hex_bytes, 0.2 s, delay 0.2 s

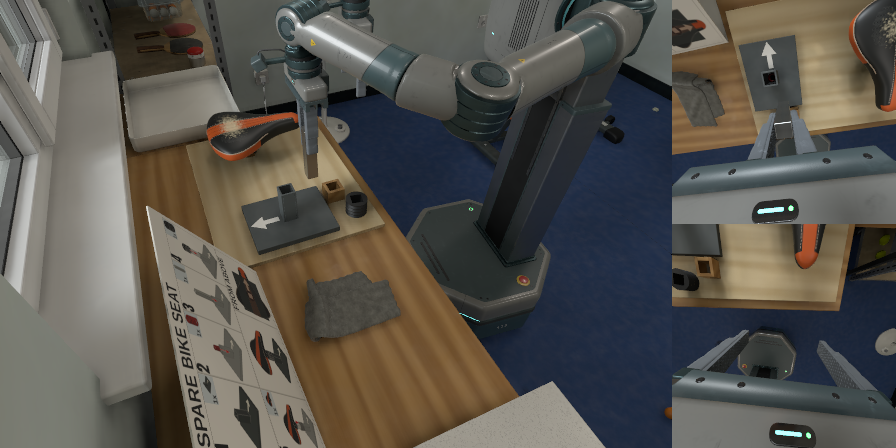R 44 542 1069, 0 100 0, -27 0 96, 128. L -61 542 772, 1 100 0, -37 0 93, 26. Base. Camera 747, 0 72 70, 100 0 0

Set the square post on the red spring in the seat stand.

80080080080080080000089D7D5840800800800FFF800800800
